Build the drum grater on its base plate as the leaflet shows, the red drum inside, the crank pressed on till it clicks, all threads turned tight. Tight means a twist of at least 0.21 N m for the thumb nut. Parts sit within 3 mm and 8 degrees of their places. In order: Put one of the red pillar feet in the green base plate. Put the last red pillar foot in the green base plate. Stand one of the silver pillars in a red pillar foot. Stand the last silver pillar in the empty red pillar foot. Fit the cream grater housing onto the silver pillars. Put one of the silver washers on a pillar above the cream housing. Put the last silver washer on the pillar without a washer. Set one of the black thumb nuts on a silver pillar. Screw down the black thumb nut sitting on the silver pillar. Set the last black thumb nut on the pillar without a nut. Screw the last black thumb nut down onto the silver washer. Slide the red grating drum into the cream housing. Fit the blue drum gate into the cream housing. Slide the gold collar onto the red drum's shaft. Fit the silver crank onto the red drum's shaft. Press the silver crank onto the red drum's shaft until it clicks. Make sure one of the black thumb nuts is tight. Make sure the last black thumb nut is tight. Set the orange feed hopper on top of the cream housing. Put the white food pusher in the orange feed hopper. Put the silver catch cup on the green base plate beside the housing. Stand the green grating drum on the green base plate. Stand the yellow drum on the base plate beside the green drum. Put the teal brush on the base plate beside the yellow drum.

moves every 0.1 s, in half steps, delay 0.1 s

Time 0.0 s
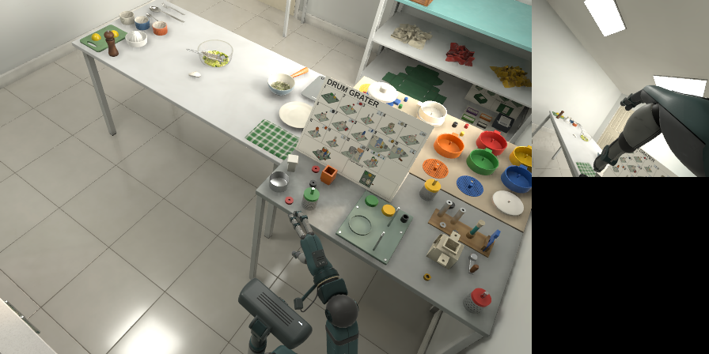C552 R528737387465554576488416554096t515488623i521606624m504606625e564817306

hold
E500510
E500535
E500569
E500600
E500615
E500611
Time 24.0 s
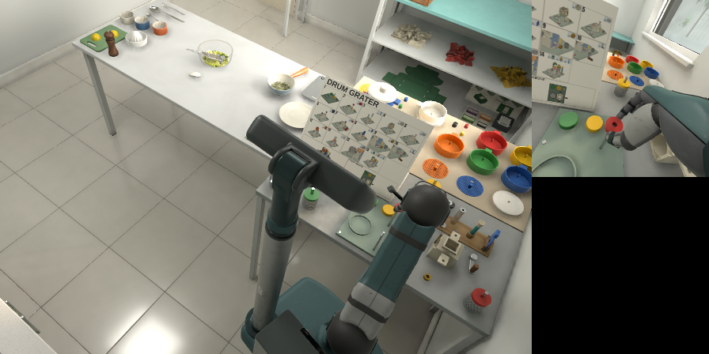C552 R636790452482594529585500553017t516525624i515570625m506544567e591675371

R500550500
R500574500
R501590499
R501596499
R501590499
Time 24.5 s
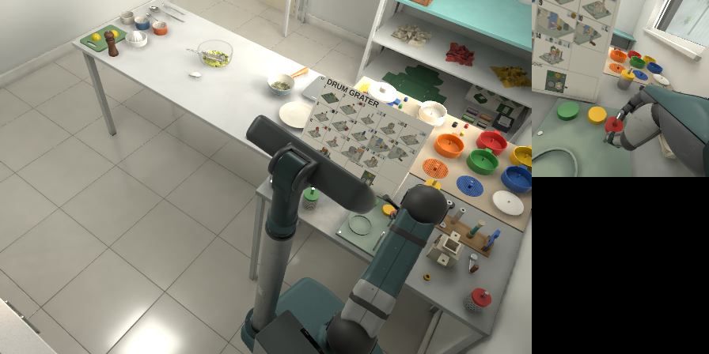C552 R636805452482594529585500553017t516525624i515570625m506544567e596683377

R500570500
R500546500t499502499
R501522499t500501500i500499500
Rt500499500i500501500
Rt500497500i500504500
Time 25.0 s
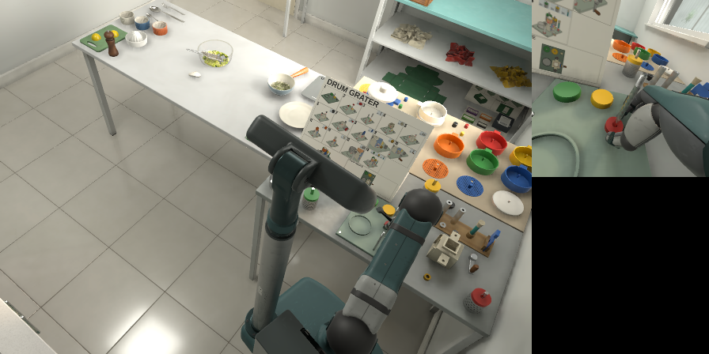C552 R636821452482594529585500553017t516524624i515570625m506544567e600695384

Rt500496500i500505500
hold
Rt500497500m500499503
Rm500499505
Rm500500505
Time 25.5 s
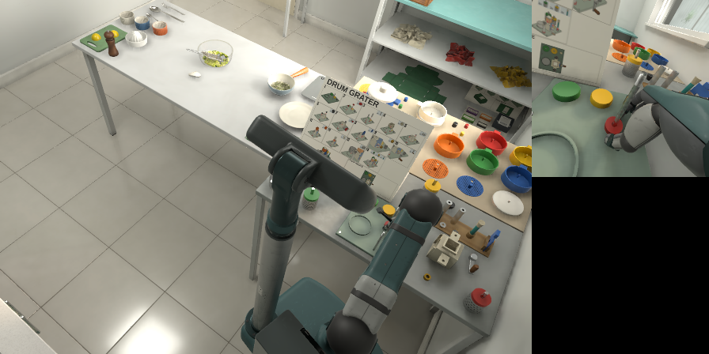C552 R636821452482594529585500552024t516520624i515575626m506544568e600695384

Rm500500504
hold
hold
R500474500t500497500i500502500
R499444501
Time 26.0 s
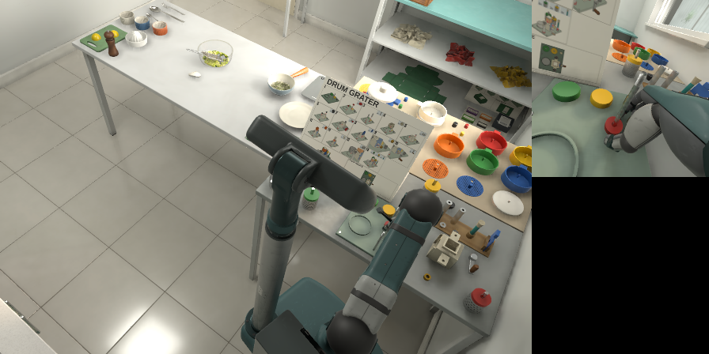C552 R636820452482594529585500552025t515519624i515575626m506543574e600695384

R496410501499498499500
R491390502499496499500
R486380505499492496500
R478378506497488494500
R468380510496484493500
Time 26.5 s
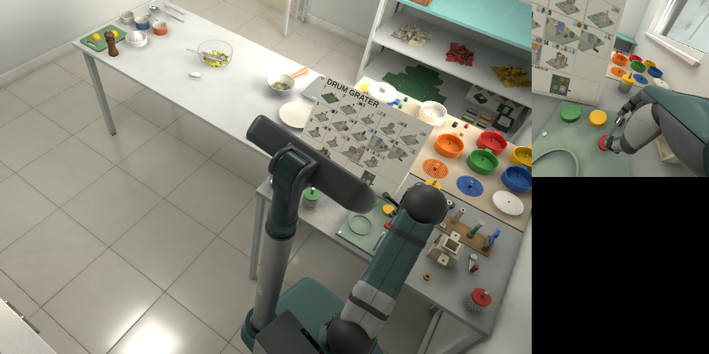C552 R634795452483594528583498556028t515517624i515577626m506543574e593679375

R458384513495480491500
R448394517494472487500
R438406521492468483500
R429424523494464481500
R422442524494460478500
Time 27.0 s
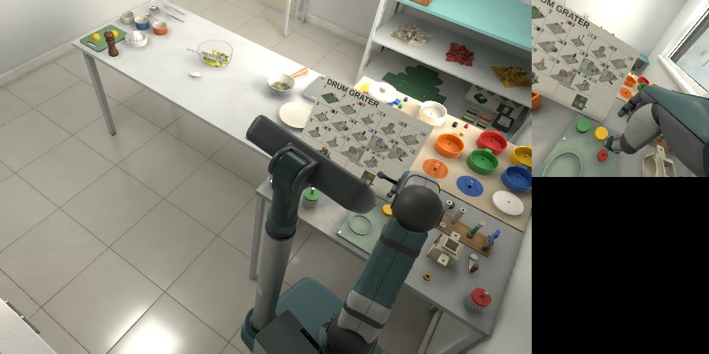C552 R622767456489597520567492573028t515517624i515577626m506543574e580664362

R415460525494458476500
R411474526494456476500
R406490528496454474500
R402502529496452471500
R399514529496450471500
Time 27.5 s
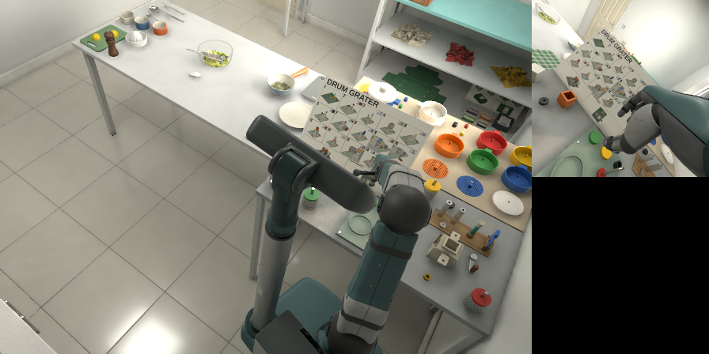C552 R601760462505599514531485594028t515517624i515577626m506543574e571660358

R398526527496450471500
R398536527499450472500
R398546527500450470500
R399556526502452469500
R398566524503452470500
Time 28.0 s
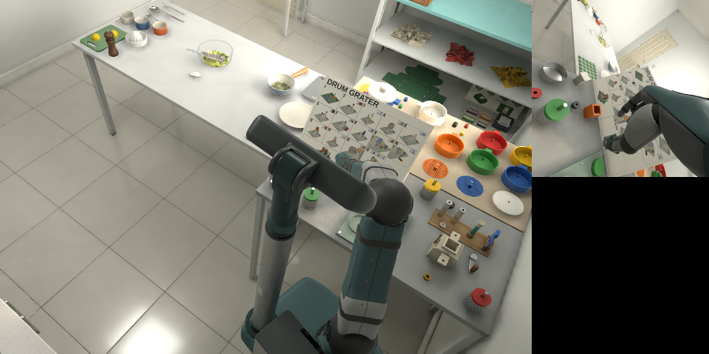C552 R577768469525595519482485597028t515517624i515577626m506543574e565663365

R400574523504452469500
R402580523506454471500
R407588522504458472500
R413594519506460473500
R421600517506464476500
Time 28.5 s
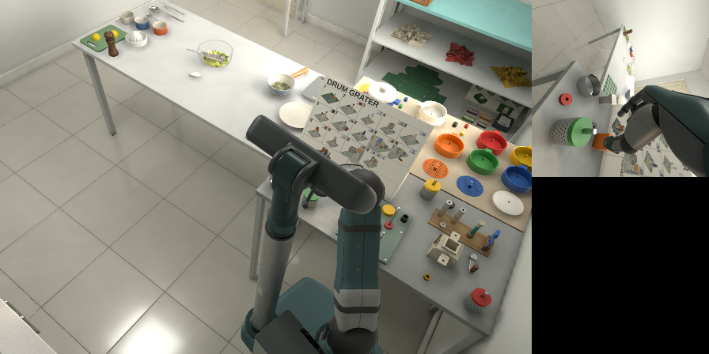C552 R553788476539585535442493581028t515517624i515577626m506543574e556673379

R430604515507470481500
R446600511505476485500
R461590508505484488500
R479564503503490495500
R489540499
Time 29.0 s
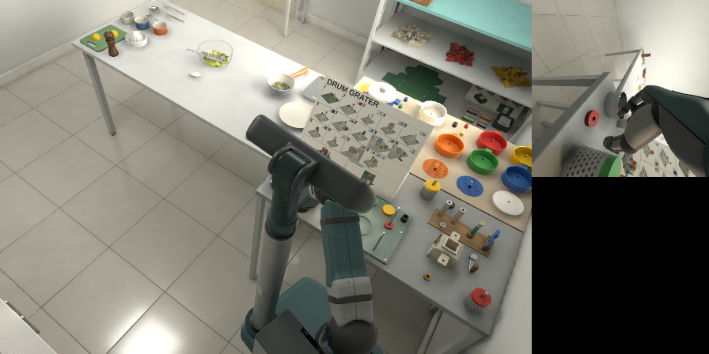C552 R540813480542577548425501566028t515517624i515577626m506543574e548692394

R494520500
R497510500
hold
R499500499
hold
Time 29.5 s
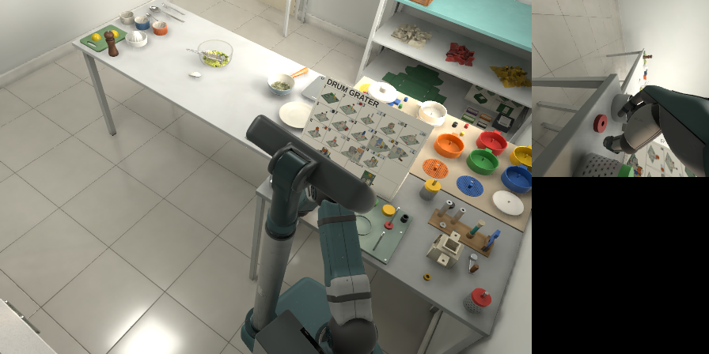C552 R539817480542577548424500565028t515517624i515577626m506543574e547696396

hold
hold
R503512500
R504522502
R503528500
R500526500t500505500i500495500
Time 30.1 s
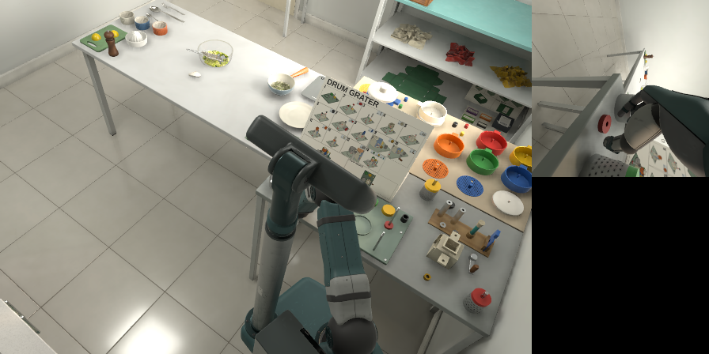C552 R539820480542577548424500565028t515517624i515577626m506543574e547698397

R500520500
R500510500
Rt500503500i501496499
Rt500499500i500499500
Rt500503499i500495499
Rt499503500i499497500
Ri500496500
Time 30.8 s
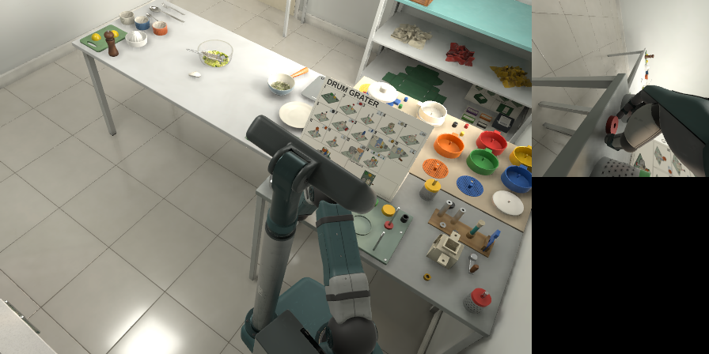C552 R539823480542577548424500565020t516521624i515571625m506543574e546702399

Rt500499501i500501501
Rt501502500i501497500
Rt501505499i501494499m500500497
Rt501508498i501492498
Rt500507499m500500497
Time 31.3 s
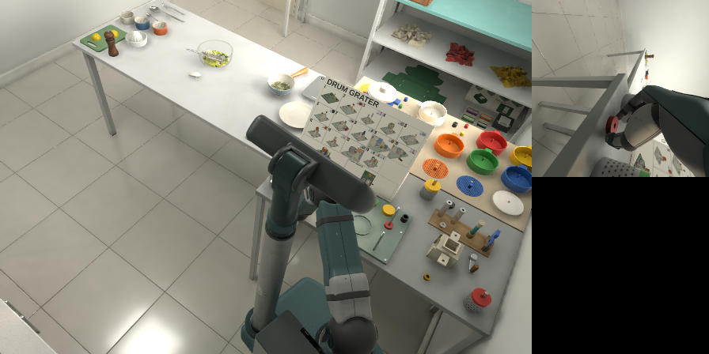C552 R539823480542577548424500565017t515523624i516568626m506543573e546702399

Rm500500497
Rt500507499m500500497
Ri500493499m500500497
R500488500m500500497
R501462499m500500497
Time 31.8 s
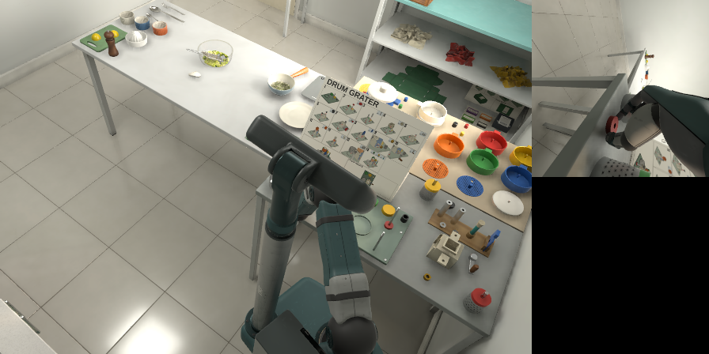C552 R539823480542577548424500565016t515524624i516568625m506543568e546702399

R507428499500500500500t501508498m500500497
R516400497500502500500m500500497
R530388492500506500500i501492498m500501498
R546388485500508500500i501491498
R565396479500512500500t500508499m500501499
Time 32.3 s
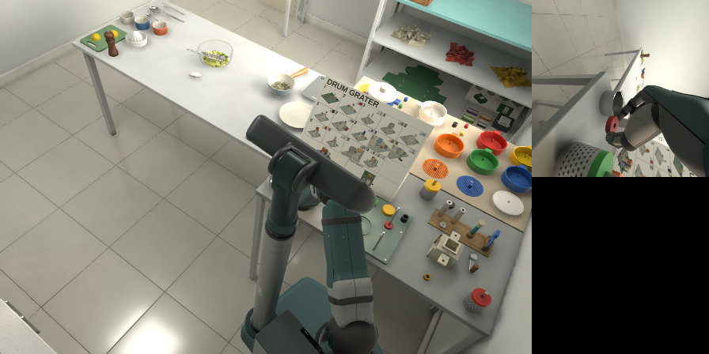C552 R542804479543577548425500567016t515525624i515568626m506544564e549687391

R581408473500514500500m500501499
R594424467500516500500
R603440459499518499500t500507498i501494498
R609454451499520499500t500505499i500496499
R592472455500518500500t500500502i500501502m500499512
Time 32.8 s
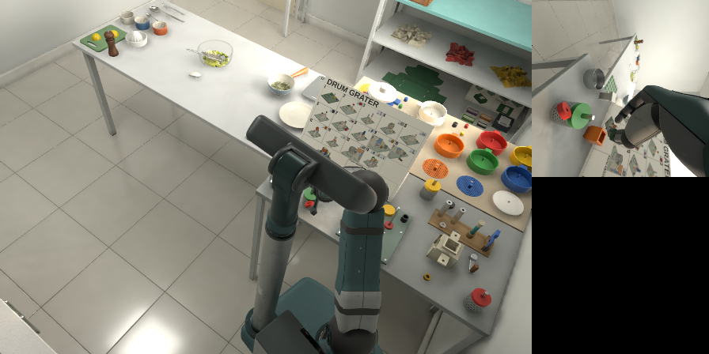C552 R562782471549576542435500576004t516532623i516559624m506545562e558669375

R551490476
Rt500500502i500501502
Rt500504500i500496500
Rt500506500i500495500
R501500499t499506500i500494500
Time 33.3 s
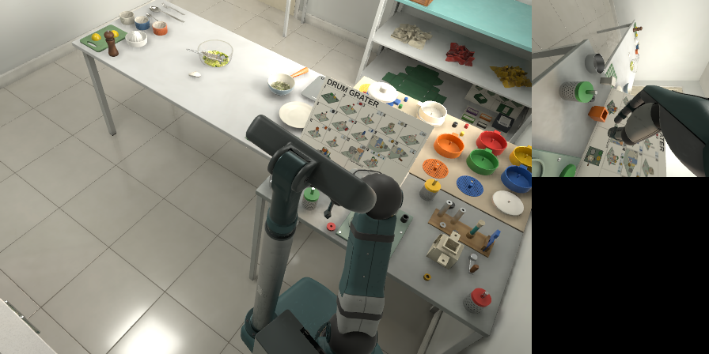C552 R574779465552576538441500581002t515534625i516559626m506544574e562666370

Rt500505500i501495500
Rt500505500i501495500
Rt501504499i501495499
Rt500508497i501491497m500500497
Rt501511496i502489496
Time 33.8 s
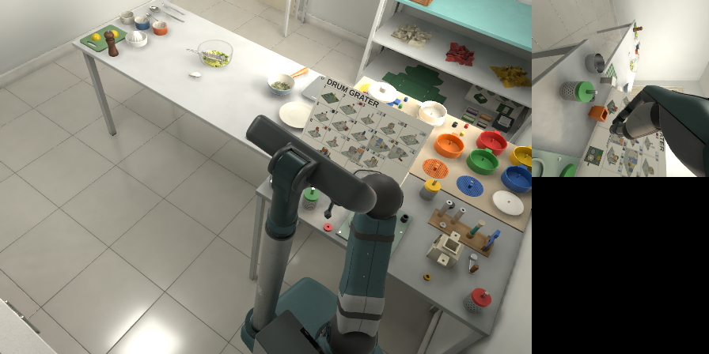C552 R574779465552576538441500581000t515540625i517553626m506544574e562666370

Rt500505498i500495498m500500497
Ri501496499m500500497
R500504497500504506500t500500499i500500499m500500498
R502512493499512514500t500489500i499511501m500500501
R506522486500522524500t500478500i498525501m500499504
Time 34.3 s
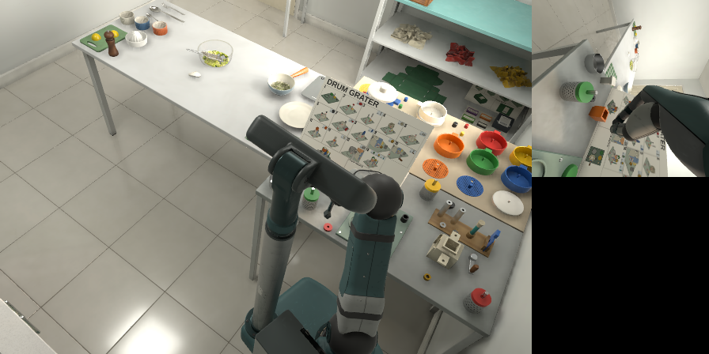C552 R574779465551578537443499582000t515540624i517552626m506544570e562666370

R509532484500530533500t500477500i498528501
R511538479499536538500i499520498m500500503
R511540479499538541500t500492500i500507498
R511540477499540541500t500498500
R511542477499540541500
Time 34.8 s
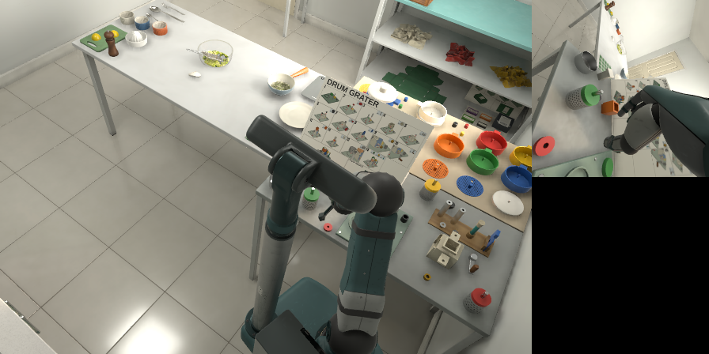C552 R575789459533591524472485595029t515516624i515578626m506544574e564668373

R511542477501540540500
R511542477501540540500
R511542477501540540500
R513542475501540537500
R513542475501540537500
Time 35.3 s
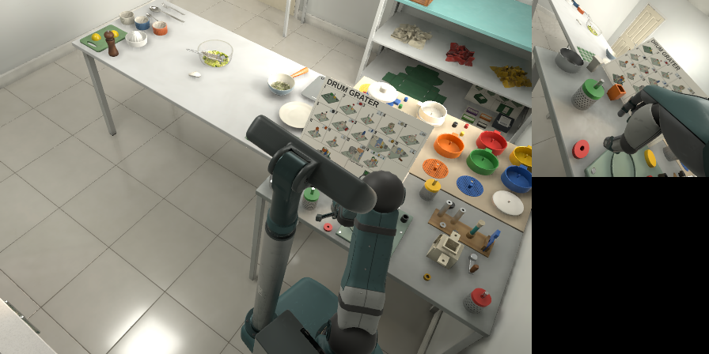C552 R577800453505598517514482597029t515516624i515578626m506544574e567673378

R513542475502542538500
R511542477504542537500
R510544475504542537500
R510542475502538536500
R508536476503534530500
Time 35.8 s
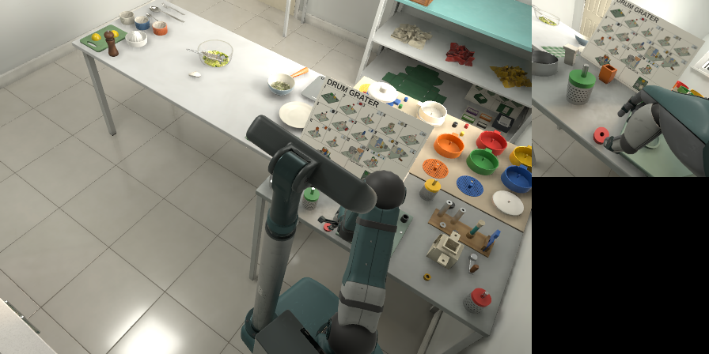C552 R578811447479595523553491584029t515516624i515578626m506544574e572679384

R507526483502526523500
R505518490502516514500
R503510495501508507500
R502504496500504503500
hold
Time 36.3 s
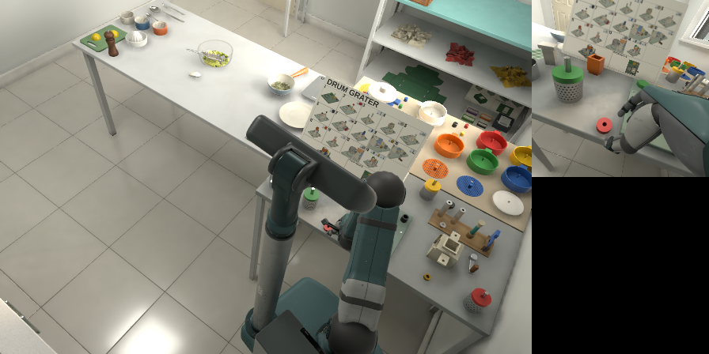C552 R579816444469591529567500574029t515516624i515578626m506544574e574684387

R501500499
R500500500500500500500
R500500500
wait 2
R497506511500498500500
R490514522
R489518529500496500500
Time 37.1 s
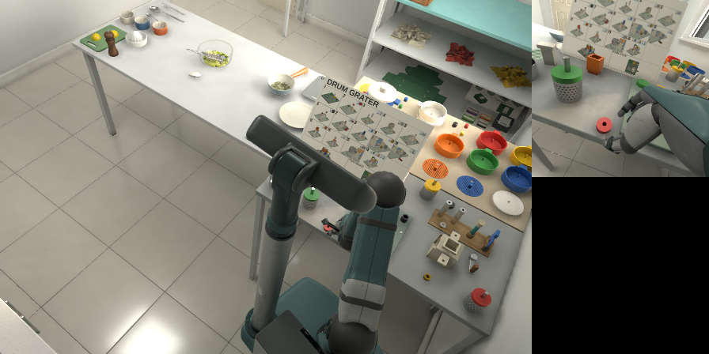C552 R579817445469591528567500574029t515516624i515578626m506544574e574684388

R489518526500496500500
R493520517
R497524505t500506500i500494500
R500520500t500504500i500495500m500500499
R501512499t500505500i500495500m499500500
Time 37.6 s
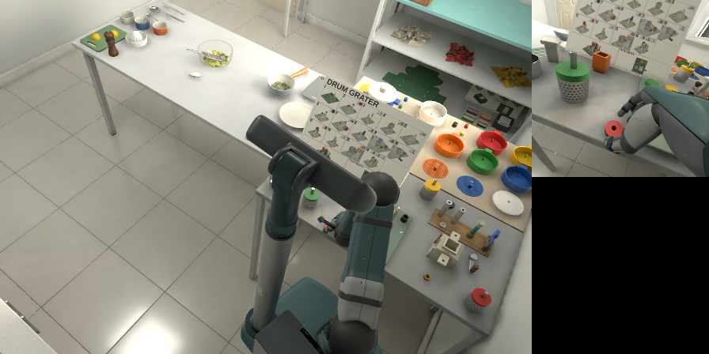C552 R577822450468591528566500575028t515517624i515577626m506544574e573690392

Rt500504499i500495499
Rt500499500i500498500
Ri500494500
Rm501500500
Ri500494500
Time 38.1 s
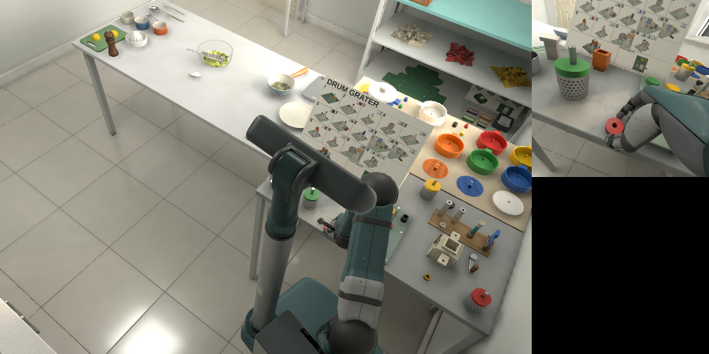C552 R577824450468591528566500575021t515520624i515570626m506544574e573691393

Ri500494500
Ri500494500
Rt500504500i500497499
Rt501509499i501494498m500500498
Rt501511498i501493497m500500497
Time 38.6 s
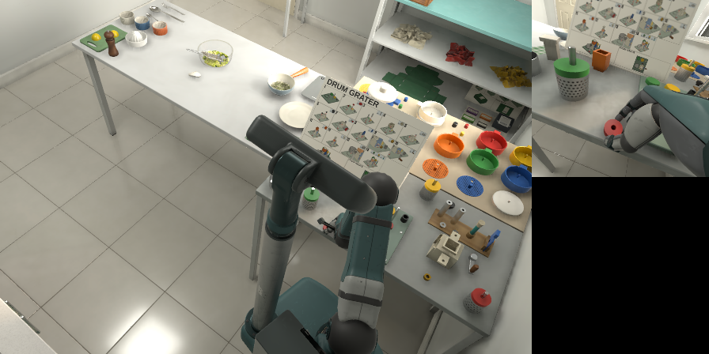C552 R577824450468591528566500575020t515519624i515564626m507544574e573691393

Rt501506499i501496499
Rt500504499m500500497
Ri500496499m500500497
Rm500500497
hold
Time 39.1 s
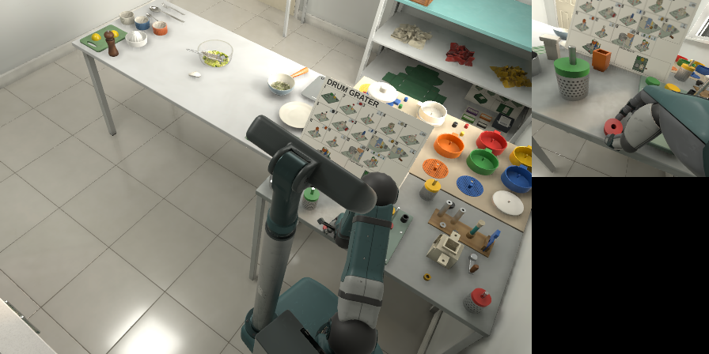C552 R577824450468591528566500575019t515520624i516565626m507544570e573691393

R500496500
R501476499
R506450497
R521422487500504500500
R538404477500510500500
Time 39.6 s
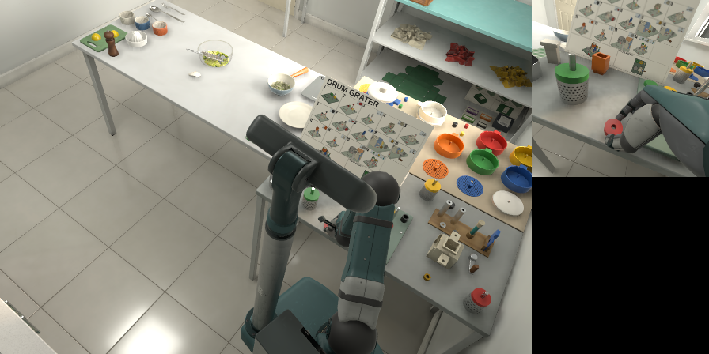C552 R577819450469591528566500575019t515520624i515565625m507544568e573687390

R557402465500514500500t500505500
R569410457499518501500t500506500i501495499m500500499
R578422452499520501500t500507499i501494498m500500498
R586430449499522499500t500508498i501493498m500500497
R594440445499524499500t500509498i501492498
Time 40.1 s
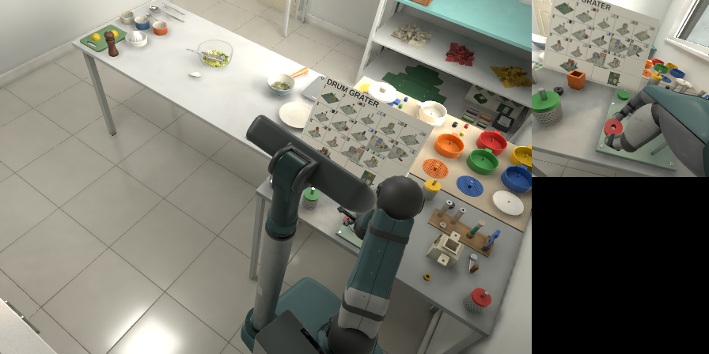C552 R592795441472591532575500566018t515520625i515565625m507544567e576668370

R595450444497526500500i501491498m500501497
R589470447499524501500t501509499
R576490453499520499500
R553508469499514499500
R529516485t500508499i501493498m500500499
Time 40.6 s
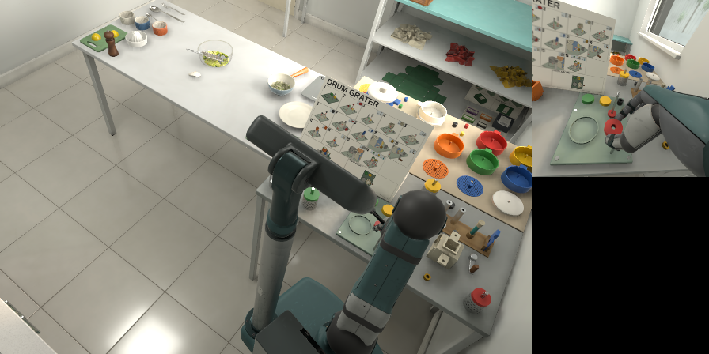C552 R614785428479591536587500549018t515521624i515564625m507545564e579661356

R513514494t500505499i501496499m499500500
R504508496t500504499m500500502
Ri501496499m500499503
R501502499m500499503
hold
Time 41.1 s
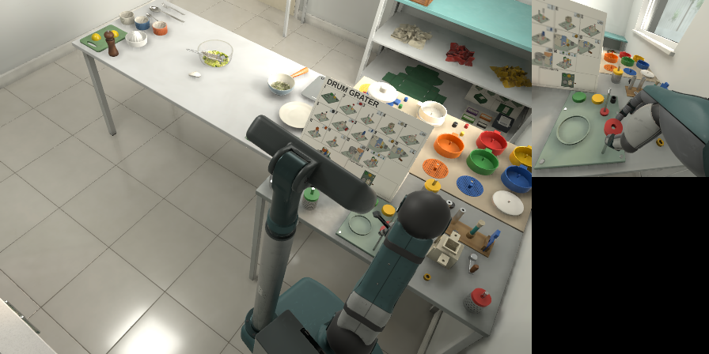C552 R617787426481591536589500547019t515521624i515565625m507544565e582662357

hold
hold
R500504500503504500500
R501508501504506502500
R501510501
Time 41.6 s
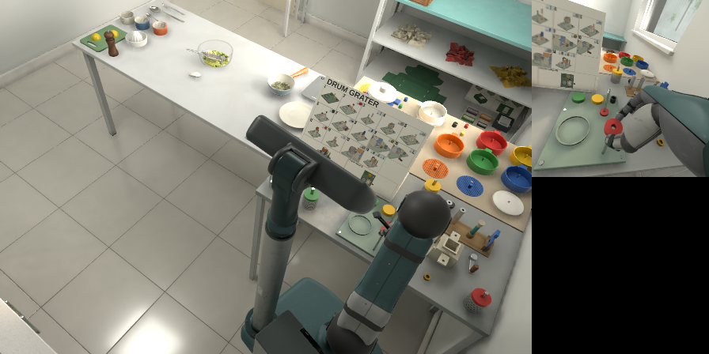C552 R618788426481590538589500545018t515521624i515565625m506544566e582662358

R500508500
R500506500500500500500
R500506500
R500506500
R500512500
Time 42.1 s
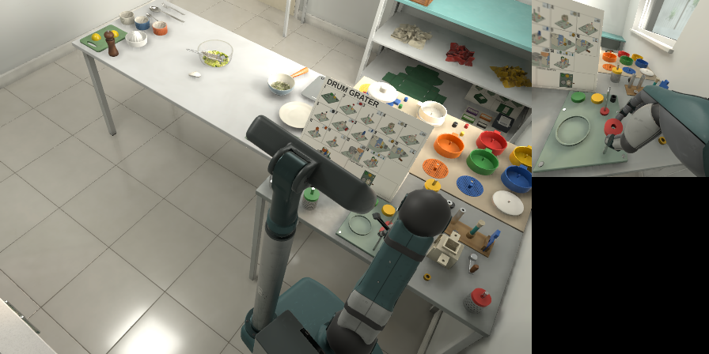C552 R618790426480590539590500544019t515520624i516565625m506544566e583664359

R501530499t501505500m500500501
R501552499
R500574500
R501590501i500497499
R501596501
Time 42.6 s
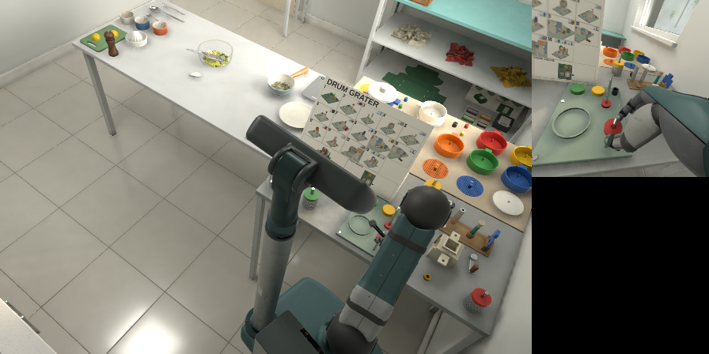C552 R618802426480590538590501545018t515520625i516565625m507544567e588670367

R501590499
R501570499
R501546499t500504499i500498500
R500522500t500501500i500499500
Rt500499500i500501500
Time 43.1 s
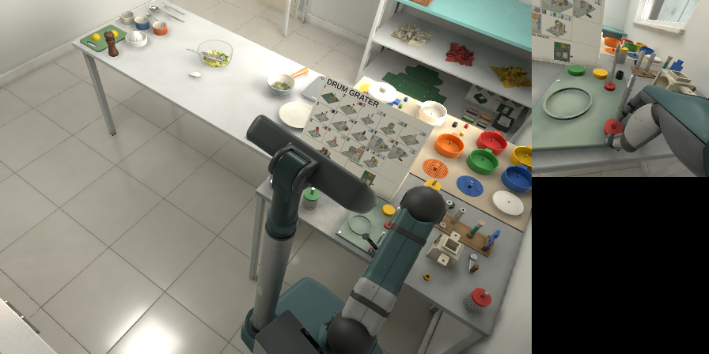C552 R618821426480590538590500545019t515520624i515565625m507544567e597687379

Rt500496500i500503500
Rt500494500i500505500
hold
R501500499t500499500i500504500
Ri500503500
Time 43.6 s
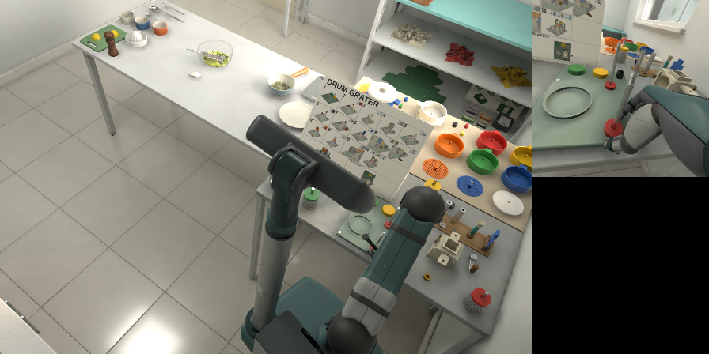C552 R618821426480590539590500545026t515515624i515569625m507544567e597687380

hold
Rt500501500
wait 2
R503478495500502500500t500503500i500499500m500500507
R508456485500504500500t501507499i501496499m500500505
R525442459499508499500t501511499i501492499m500500501
R544442439496514498500t501510499i501492499m500500497
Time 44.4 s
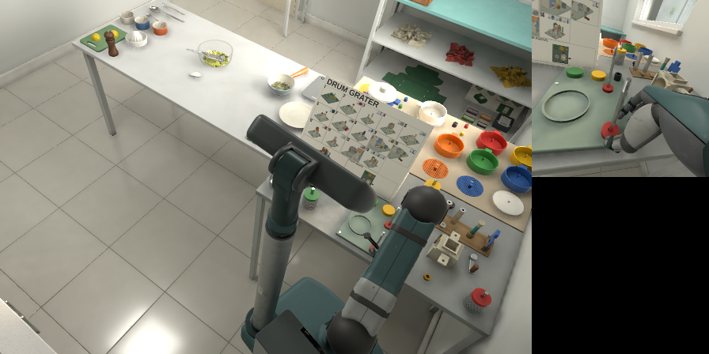C552 R619816424481590539590500543023t515519624i515570625m507543572e596683377

R567450445496516498500t499500500i499502501m500500502
R585460469496516498500t499497501i499507501m500500502
R603470501495512497500i499507501
R616474527495510497500m500500502
R621478545496506498500
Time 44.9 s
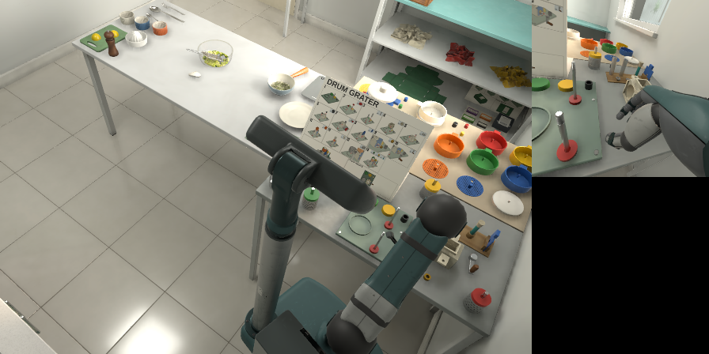C552 R637805415487592538595500532019t515523624i515570625m507543572e599674364

R619480554496504498500
R616482560496504498500
R613484563
R613486565499502499500
R611486567
